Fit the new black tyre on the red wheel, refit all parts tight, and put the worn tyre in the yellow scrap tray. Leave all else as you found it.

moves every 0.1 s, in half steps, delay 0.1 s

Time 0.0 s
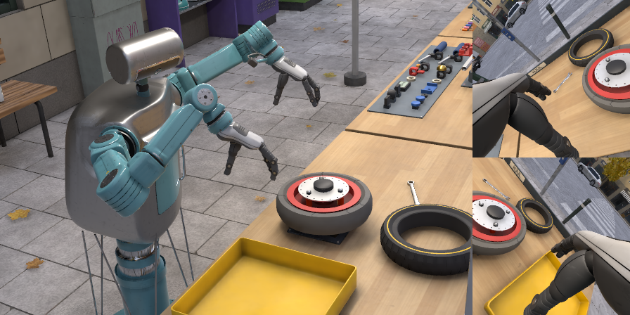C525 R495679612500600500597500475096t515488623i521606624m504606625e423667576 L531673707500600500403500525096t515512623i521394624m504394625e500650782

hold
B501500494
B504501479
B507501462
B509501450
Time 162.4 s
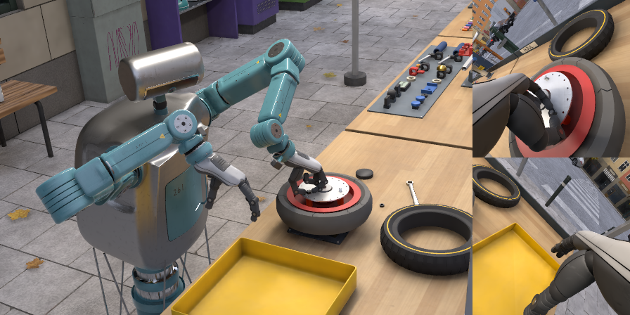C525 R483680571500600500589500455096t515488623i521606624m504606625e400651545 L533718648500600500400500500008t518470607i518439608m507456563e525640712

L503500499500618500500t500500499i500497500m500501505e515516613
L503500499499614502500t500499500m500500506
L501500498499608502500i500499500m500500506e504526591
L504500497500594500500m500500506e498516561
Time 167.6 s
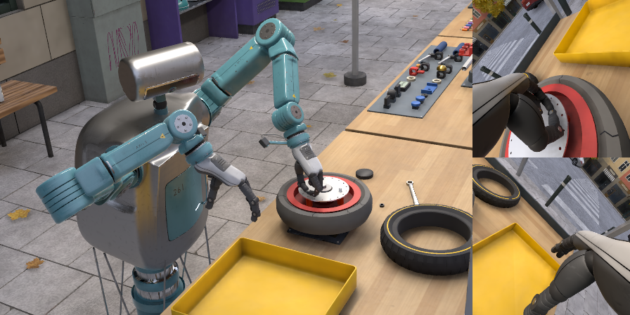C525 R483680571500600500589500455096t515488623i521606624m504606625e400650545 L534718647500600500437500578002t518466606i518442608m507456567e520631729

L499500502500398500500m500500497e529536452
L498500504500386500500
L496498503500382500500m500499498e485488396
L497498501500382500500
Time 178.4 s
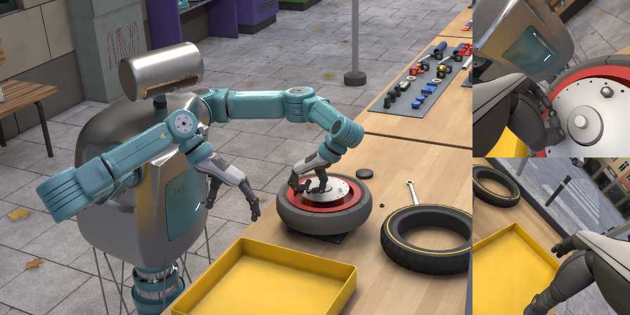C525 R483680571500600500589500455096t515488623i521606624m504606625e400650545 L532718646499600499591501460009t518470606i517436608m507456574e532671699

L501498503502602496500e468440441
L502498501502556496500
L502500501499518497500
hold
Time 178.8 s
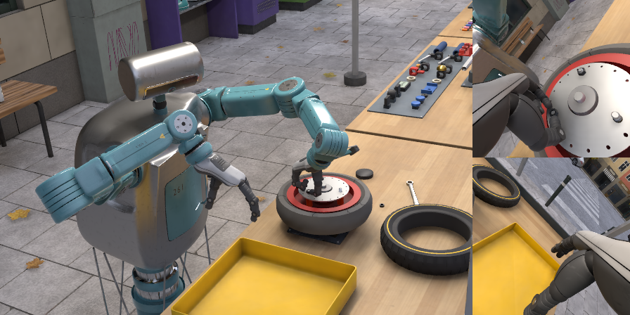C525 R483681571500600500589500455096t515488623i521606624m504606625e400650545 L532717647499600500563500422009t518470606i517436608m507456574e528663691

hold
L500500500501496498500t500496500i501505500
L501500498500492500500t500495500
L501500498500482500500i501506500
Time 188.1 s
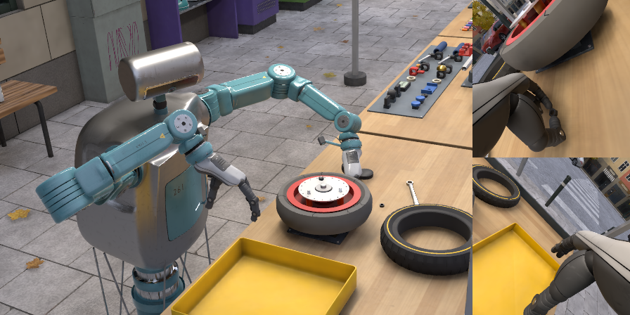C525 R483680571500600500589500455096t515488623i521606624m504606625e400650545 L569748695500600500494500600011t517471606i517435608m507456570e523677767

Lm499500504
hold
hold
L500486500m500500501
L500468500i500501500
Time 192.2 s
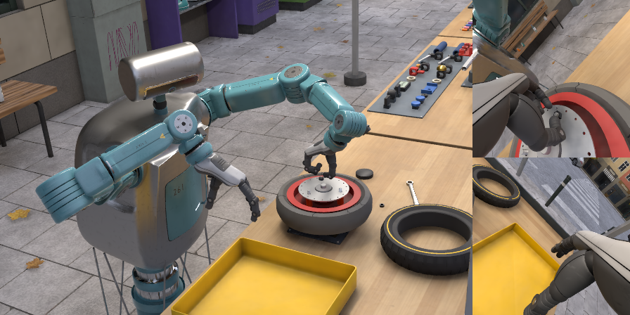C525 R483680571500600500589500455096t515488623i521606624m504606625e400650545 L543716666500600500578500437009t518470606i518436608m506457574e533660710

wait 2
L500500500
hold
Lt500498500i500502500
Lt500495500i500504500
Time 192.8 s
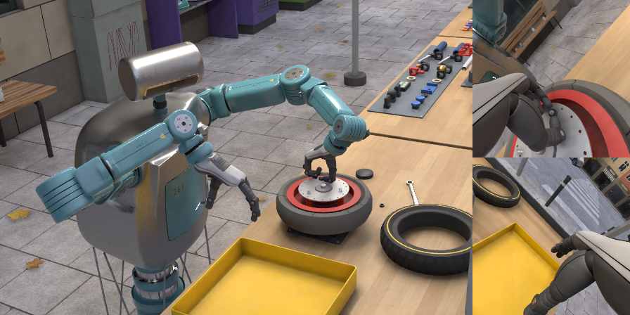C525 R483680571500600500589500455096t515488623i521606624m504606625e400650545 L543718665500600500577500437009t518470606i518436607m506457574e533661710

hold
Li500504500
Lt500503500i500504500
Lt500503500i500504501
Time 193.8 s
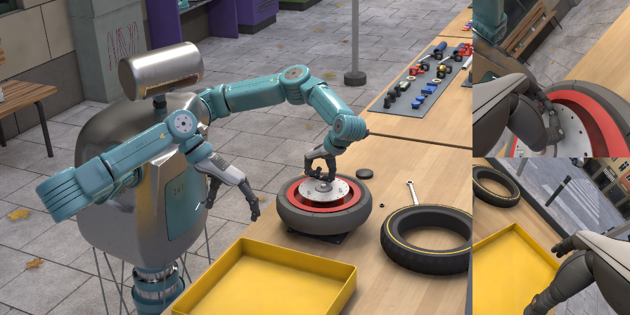C525 R483680571500600500589500455096t515488623i521606624m504606625e400650545 L543718666500600500577500437003t518468606i518443608m506457573e533661710

Li501505498m500500497
Lm500500497
Lt500498499m500500497
L502502501500498500500m500500497
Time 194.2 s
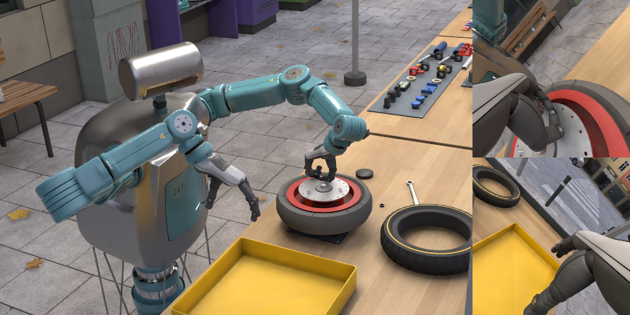C525 R483680571500600500589500455096t515488623i521606624m504606625e400650545 L543718665500600500577500437002t518467606i519443608m506457569e533661710

L502502501500494500500
L502502501500486500500m500500497
L502502501500470500500
L503502499498436499500m500500497e506500531
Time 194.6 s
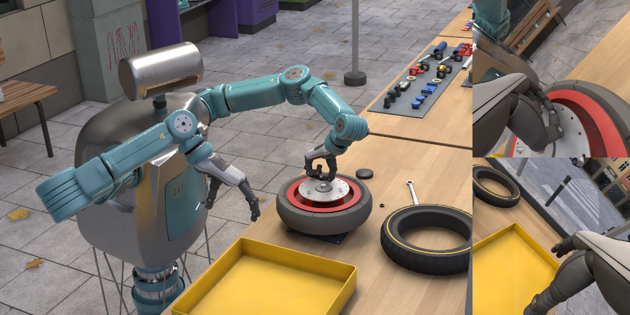C525 R483680571500600500589500455096t515488623i521606624m504606625e400650545 L543718665500600500584500446002t518466606i519443608m506457566e533661711

L503504499498402499500
L504502500500384500500e505500583
L504504502499382502500m500499498
L504504502499382502500
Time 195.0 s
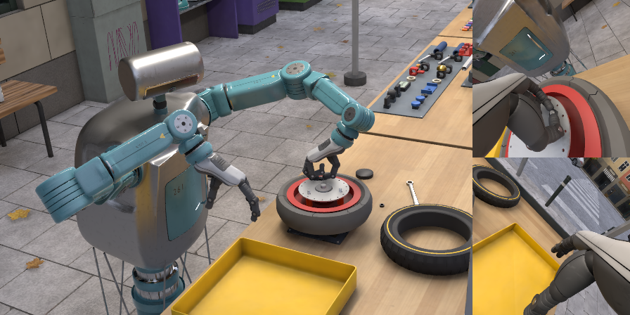C525 R483680571500600500589500455096t515488623i521606624m504606625e400650545 L544718665501600500598499520002t518466606i519443608m506456564e534661726

L505502503499380502500
L504502505499380502500
Re500500500 L502502505499382502500e466480598
L502502505499392502500
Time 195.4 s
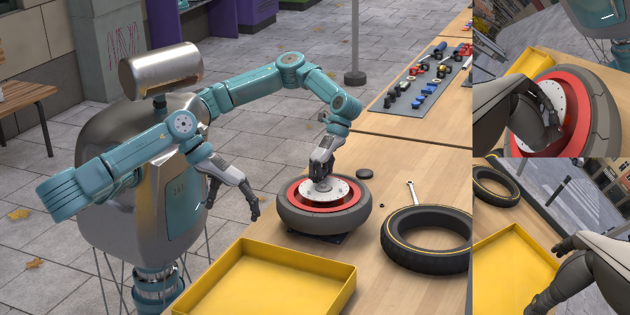C525 R483681571500600500589500455096t515488623i521606624m504606625e400650545 L544718665501600500548499587002t518466606i518442609m506456563e530659748

L500502504499402502500
L500502504497412501500e466450532
L498502504498424499500
L498502504500434500500
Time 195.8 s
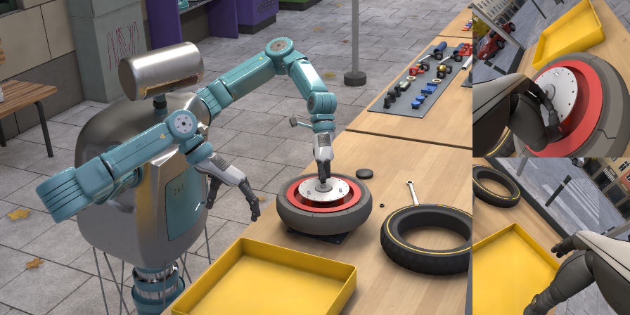C525 R483680571500600500589500455096t515488623i521606624m504606625e400650545 L545718666501600500486500599002t518466606i518442609m506456563e523649755

L498502504499438502500e482456492
L495504504501436503500e495486493
L495504504502432501500e508512498
L498502504500428500500e517526494
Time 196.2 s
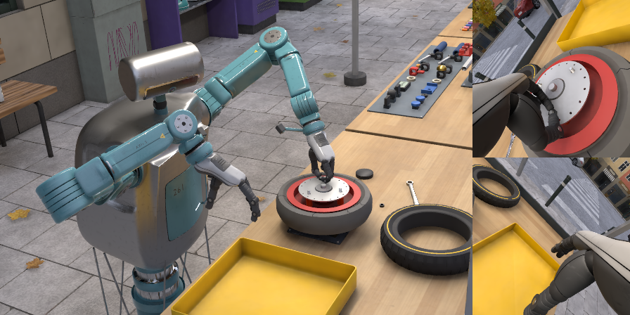C525 R483680571500600500589500455096t515488623i521606624m504606625e400650545 L544718666499600500443499582002t518466606i519442609m506456563e521644754

L498502504500420500500e528536479
L498502504500402500500e532518447
L496502503501388498500
L496502503501382498500e518470384
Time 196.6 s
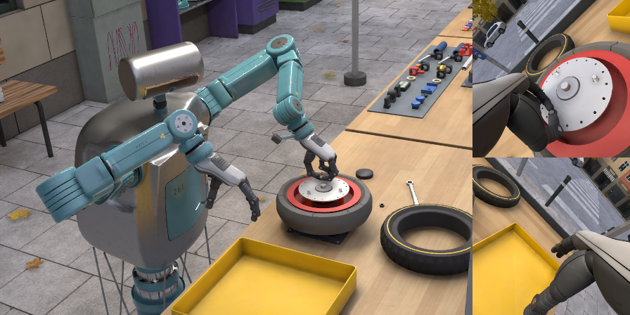C525 R483680571500600500589500455096t515488623i521606624m504606625e400650545 L544718666499600500404499527002t518466606i519443608m506456563e527647743

L496502503501380498500i501506496m500499500
L496502500501380498500
L496502500502382501500t499499500e498492392
L496500500502382501500
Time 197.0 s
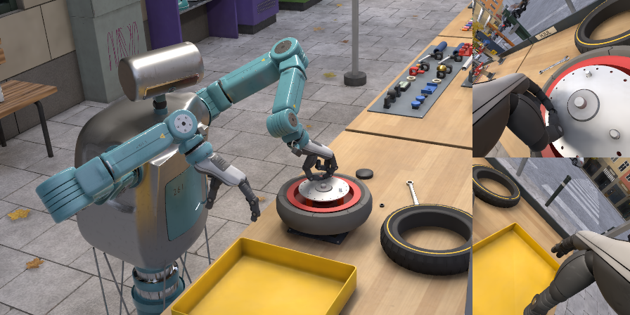C525 R483680571500600500589500455096t515488623i521606624m504606625e400650545 L544718667500600499417499444002t518466606i519443608m506455562e528644720

L496500498503400499500e496506429
L496500498501444498500
hold
hold
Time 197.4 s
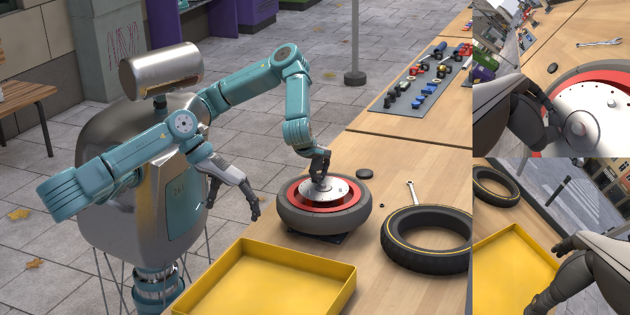C525 R484680571500600500589500455096t515488623i521606624m504606625e400650545 L543718666501600500452500412002t517466606i518443608m506455562e528644711

hold
L500500500502504501500i501504498
L500500500500514500500t500499500i500501500
L502500501500554500500t500501500i500499500
L502502501500596500500t500502500i500499500
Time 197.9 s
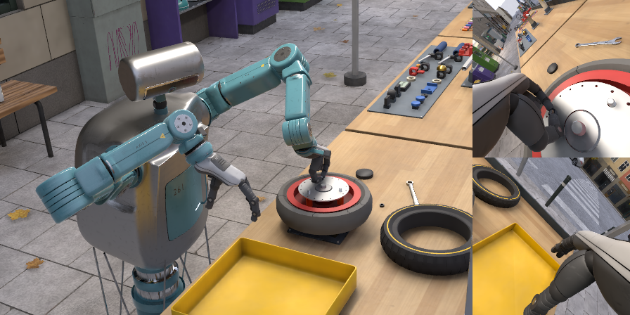C525 R483680571500600500589500455096t515488623i521606624m504606625e400650545 L543718666500600500438500422003t517466606i518442608m506455562e528644714

L504502502500616500500t500503500i500498499e498486586
L504500502500620500500t500503501i500497500
L503500499500620500500t499504501i499496500
L503500499500618500500t499503500e491526620
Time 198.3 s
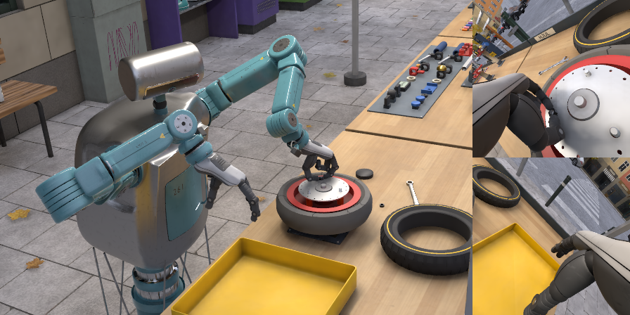C525 R483680571500600500589500455096t515488623i521606624m504606625e400650545 L544718667500600500401500486008t517470607i518439608m506455562e528644734

L503500499500614500500t500500499i499497500
L501500498500610500500e481536597
L503500499500598500500i500499500m500500501
L503500499499584502500i500499500
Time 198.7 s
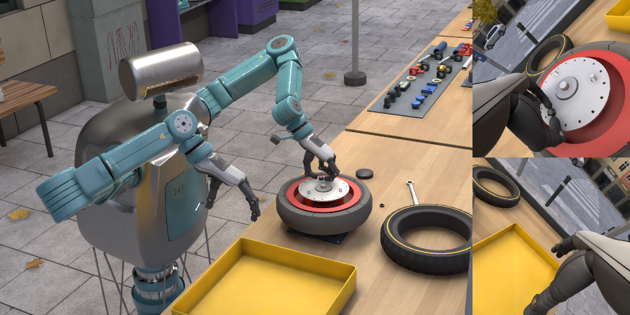C525 R483680571500600500589500455096t515488623i521606624m504606625e400651545 L544718666500600501423500564010t517471606i518436608m506455563e524651754

L503502499499576502500m500501504
L502500496498576499500m500502506
L502500496498578499500m500501505e511548509
Re498500499 L502500496500578500500m500500504e521568500
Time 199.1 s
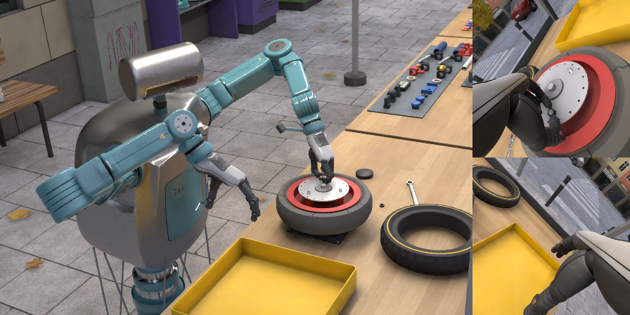C525 R483680571500600500589500455096t515488623i521606624m504606625e400650545 L544718666500600500470500595009t517470606i518435608m506456568e524658759

L501502498501584498500i500501500m500500504e527576481
L498500499501598498500m500500504e530564462
L496502498500610500500m500500502
L497502496500616500500m500500502
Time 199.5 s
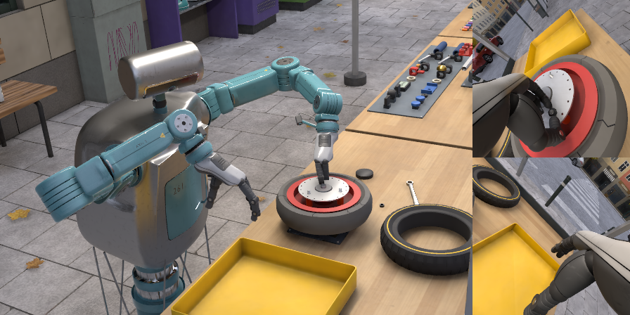C525 R483681572500600500589500455096t515488623i521606624m504606625e400650545 L544718666500600501534499594009t517470606i518436608m506456572e531671751

L497500496500620500500e531510398
L495500497500622500500
L496500498501622498500e514488387
L497500501501620498500
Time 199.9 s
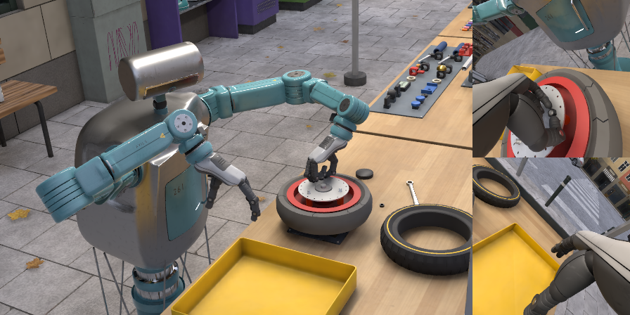C525 R483680571500600500589500455096t515488623i521606624m504606625e400650545 L544718665499600499594501533009t517470606i518436608m506457574e536672729

L497500501502620496500e498478405
L497502501502620496500e489452416
L499498502502602496500e486442435
L501498503501558498500
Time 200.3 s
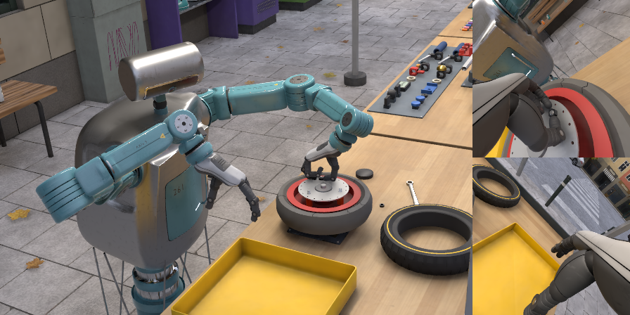C525 R483681571500600500589500455096t515488623i521606624m504606625e400650545 L543718665500600499586500450009t517470606i518436607m506457574e534664711

hold
L502502501m500500501
hold
L498500499500498500500t500496500i500504500
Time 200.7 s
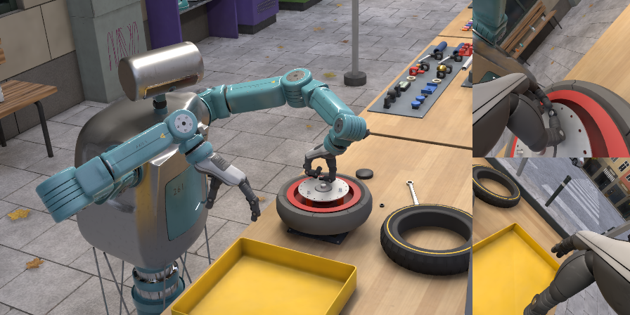C525 R484681571500600500589500455096t515488623i521606624m504606625e400650545 L543718666500600500577500437009t517470606i518436608m506457574e534663710

L500500500500496500500i500505500
L502500501500488500500t500496500
L500500500500478500500t501502500i501505500
L500500500500458500500i501505500
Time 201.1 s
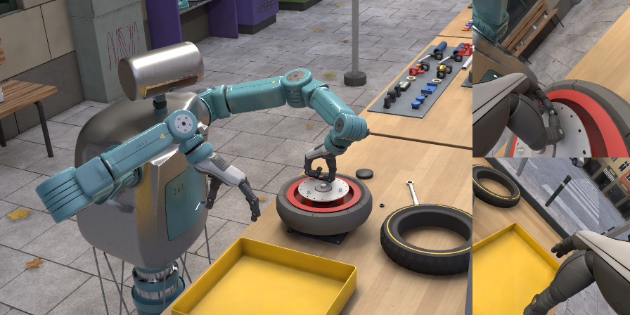C525 R483680571500600500589500455096t515488623i521606624m504606625e400650545 L543718665500600500581500442004t517468606i518440608m506457574e534664711

L503500499500424500500t501501500i500501500e505500541
L504502500500396500500t500497499i500501498m500500499
L504500500500384500500t500495498i500502497m500500497e502496588
L503500499500382500500
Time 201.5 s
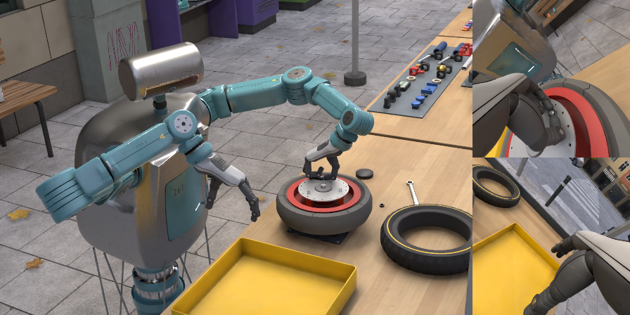C525 R483680571500600500589500455096t515488623i521606624m504606625e400651545 L543718665500600500600500497004t518468606i518442607m506457574e535664724

L503498499498382499500i501504499m500500497e487490607
L504498502497384501500m500500497
L504498502497384501500t500498499m500500497e469478602
L502500501498386499500t500497499i500505498m500500497
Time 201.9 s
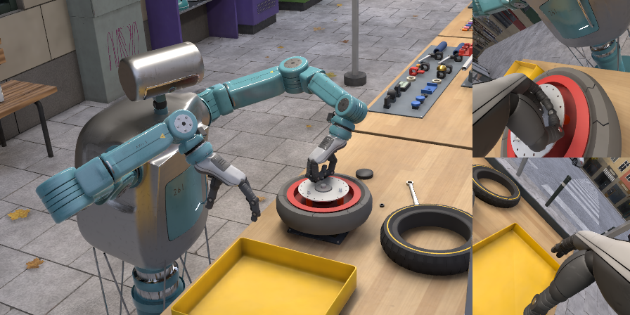C525 R483680571500600500589500455096t515488623i521606624m504606625e400650545 L544718665500600501567499574002t518466605i519442608m506457570e531661746

L501500503498396499500m500500497
L501500503497406501500e466458545
L501500503497418501500m500500497
L501500503499428502500
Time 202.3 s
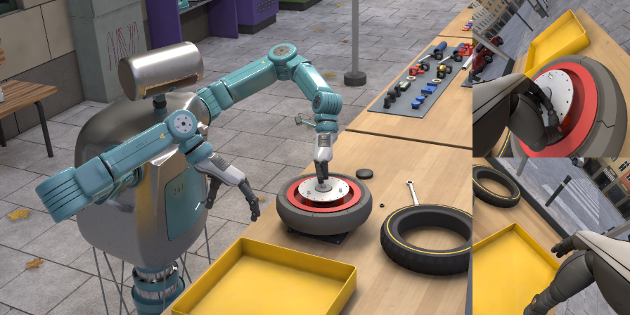C525 R483681571500600500589500455096t515488623i521606624m504606625e400651545 L544718666500600500499500600001t518466606i518442608m506457566e524652756

L501500503499434502500e481456497
L499500502502434501500m500499498e493480496
L498500504502430501500e505508498
L499500502500424500500e518530492
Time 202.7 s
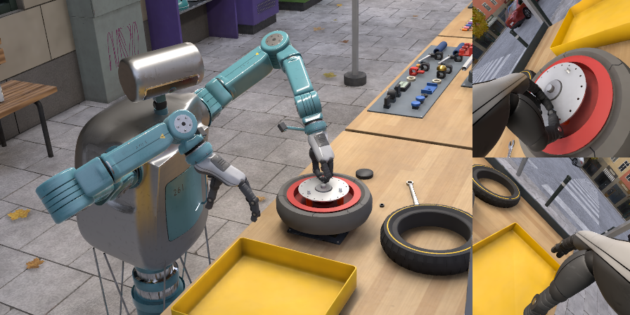C525 R483680571500600500589500455096t515488623i521606624m504606625e400650545 L544718666500600501452499588002t517466606i518442608m506456564e522648756

L501500503498416499500e524528477
L500500504500402500500
L498500504500390500500
L496500503500382500500
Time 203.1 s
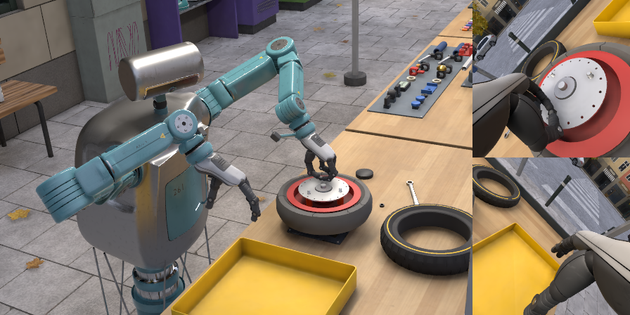C525 R483680571500600500589500455096t515488623i521606624m504606625e400650545 L544718666499600500409499541002t518466606i518442608m506456563e527649745

L496500503500380500500e514474380
L497500501502382501500e504476381
L497500501503384499500e498486392
L496500500501384498500
